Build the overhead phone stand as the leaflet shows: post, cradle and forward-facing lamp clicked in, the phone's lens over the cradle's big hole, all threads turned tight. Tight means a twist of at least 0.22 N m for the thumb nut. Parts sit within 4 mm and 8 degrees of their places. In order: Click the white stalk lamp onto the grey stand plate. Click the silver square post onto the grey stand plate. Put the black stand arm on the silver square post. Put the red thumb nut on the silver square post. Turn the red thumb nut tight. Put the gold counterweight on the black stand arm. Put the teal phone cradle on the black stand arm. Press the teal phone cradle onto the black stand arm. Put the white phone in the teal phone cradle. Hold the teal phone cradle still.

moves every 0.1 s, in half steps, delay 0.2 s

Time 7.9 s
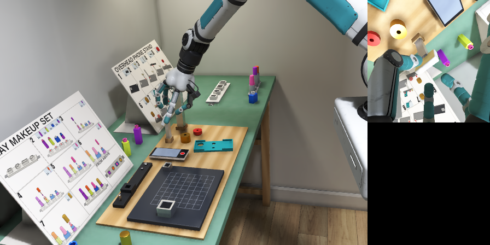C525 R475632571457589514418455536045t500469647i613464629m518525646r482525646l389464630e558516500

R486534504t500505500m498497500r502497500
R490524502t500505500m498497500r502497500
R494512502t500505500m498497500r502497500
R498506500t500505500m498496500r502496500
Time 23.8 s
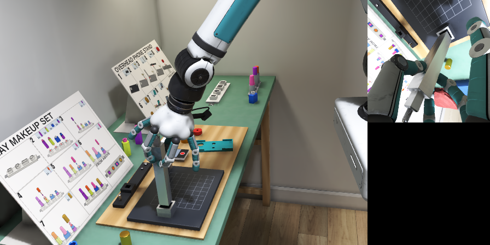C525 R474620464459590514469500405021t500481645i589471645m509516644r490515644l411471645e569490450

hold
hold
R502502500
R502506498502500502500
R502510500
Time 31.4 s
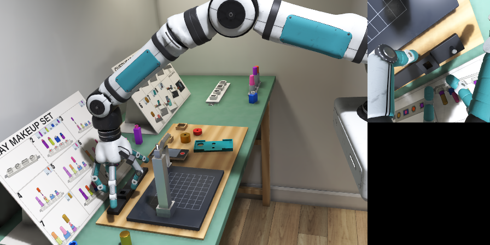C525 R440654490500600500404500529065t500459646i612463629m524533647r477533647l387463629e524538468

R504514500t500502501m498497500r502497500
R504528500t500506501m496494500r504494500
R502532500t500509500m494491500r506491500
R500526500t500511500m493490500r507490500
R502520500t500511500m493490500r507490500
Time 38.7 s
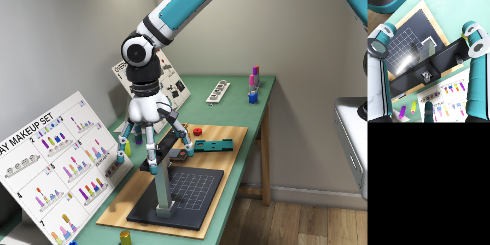C525 R472614465501600502405500532155t500417647i583473647m551570647r449570647l417473647e557496453

R545454543511484536500t500505499i490503499m494492499r506492499l510503499
R552472558513480538500t500504500i490503500m494492500r506492500l510503500
R553490582517474533500t500505500i490503500m494492500r506492500l510503500
R547506603517470523500t500506500i489504500m494491500r507491500l511503500
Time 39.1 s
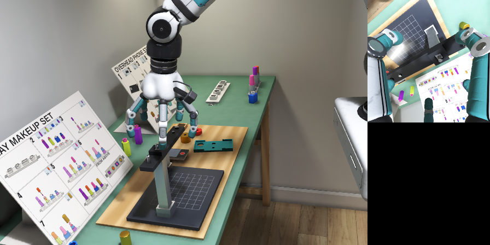C525 R478603471481598507405480523130t500427646i570477646m543560647r457559647l430477647e575487452

R537522613514470510500t500507500i489504500m494491500r507490500l511504500
R528536619512470498500t500508500i489504500m493491500r507490500l511504500
R520546619510470490500t500508500i489504500m493491500r507491500l511504500
R516550620510472486500t500508500i489504500m493490500r507491500l511504500
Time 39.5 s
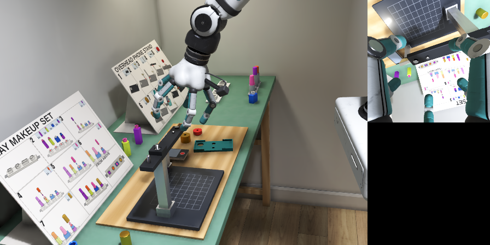C525 R487603489462592511408462502112t500433646i559481646m537551647r463550647l441481647e586484455

R514552620507472482500t500508500i489504500m493490500r507491500l511504500
R512554618505470482500t500509500i489503500m493490500r507490500l511503500
R512554618505470482500t500510500i495501500m497496500r503496500l505501500
R512554618503472480500t500510500i495501500m497496500r503496500l504501500
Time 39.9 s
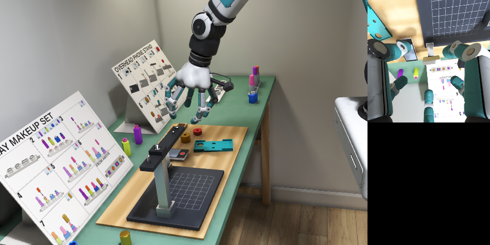C525 R491614518469595509407472477085t500444647i545486647m528539647r473538647l455486647e575490468

R512554616503472480500t500511500r501498500l502501500
R512554616501472482500t500508498i487504496m492488496r508489496l513504496
R512554616502472484500t500501500i500501500m499499500r500499500l501500500
R512554616502472484500t500501501i502500501
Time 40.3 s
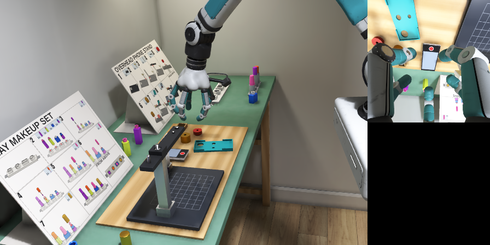C525 R493627544482598505412486455066t500457647i538488647m524533647r477532647l462488647e563503486

R512554616500470484500t500501501
R509556604500474484500
R506564578500480488500l499500500
R505564548500488494500
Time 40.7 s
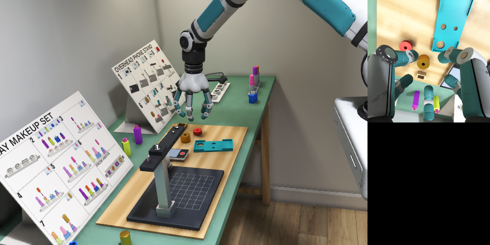C525 R496640570494600501423496437061t500460647i536489647m522531647r478530646l464488646e556523504

R503552522502494498500
R500534506
R500514498
hold
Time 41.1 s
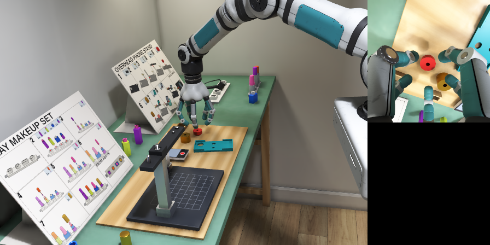C525 R497653583500600499430500429062t500461647i537488647m523531647r477531647l463488646e553541513

hold
hold
hold
R500496496
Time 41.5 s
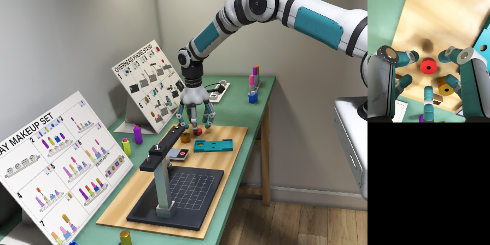C525 R497656583500600500430500429062t500461647i537488647m523531647r477531647l463488646e552542513

hold
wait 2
R500510498t500503500i497501500m498497500r502498500l502501500
R500522498t500505500i495501500m497496500r503496500l504501500
R500524498t500505500i495501500m497495500r503496500
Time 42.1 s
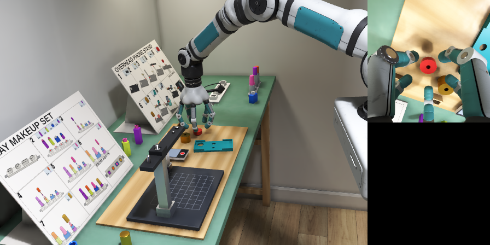C525 R497655582500600500430500429062t500461647i537488647m523531647r477531647l463488646e552542513

R502520498t500505500i495502500m497495500r503496500l504501500
R502516498t500505500i495502500m497495500r503496500l504502500
R502510498500500500500t500505500i495502500m497496500r503496500l504502500
Rt500505500i495502500m496496500r503496500l504502500
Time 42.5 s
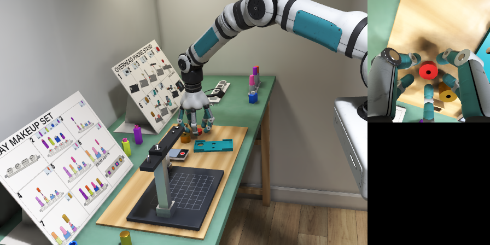C525 R497661582500600500430500429051t500467647i532490647m519527647r480527647l467489646e551545514

Rt500505500i494502500m496496500r503496500l504501500
Rt500505500i494502500m497495500r503496500l505501500
Rt500505500i494502500m497495500r503496500l505501500
Rt500505500i494502500m497495500r503496500l505501500
